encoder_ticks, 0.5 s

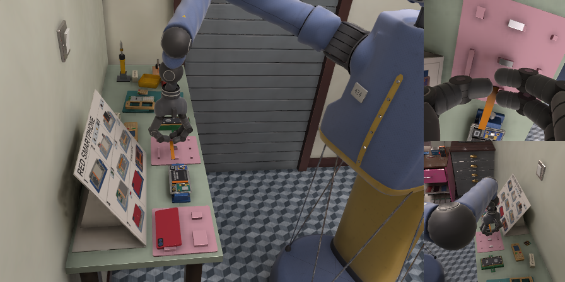R joints 116 50 -123 116 -72 9 -25, 677 -323 59, 0 0 -100, -100 3 0, 2, tips 0 -14 159, 15 9 159, -15 13 161. Torso joints 586. Camera 998 709 800, -35 -75 -56, -92 38 7
3369,2618,654,3373,1226,2151,1763,2,0,-14,159,15,9,159,-15,13,161,586

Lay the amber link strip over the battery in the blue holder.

3340,2511,690,3381,1253,2154,1898,0,0,-12,158,15,10,159,-15,10,159,586
